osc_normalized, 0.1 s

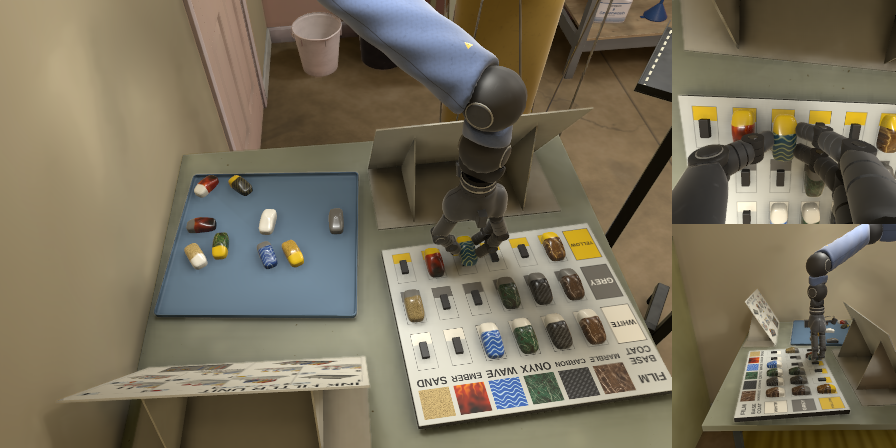R 778 -300 70, -1 5 -100, -9 100 5, 23, tips 0 -23 176, 15 23 178, -15 23 178. Base. Camera 1343 -518 886, -61 -4 -79, 2 100 -6

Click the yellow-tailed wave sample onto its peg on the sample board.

[-0.001, -0.002, -0.021, 0.000, 0.000, 0.000, 0.89, 0.000, 0.000, 0.000, 0.000, 0.000, 0.000, 0.000, 0.000, 0.000, 0.000, 0.000, 0.000]
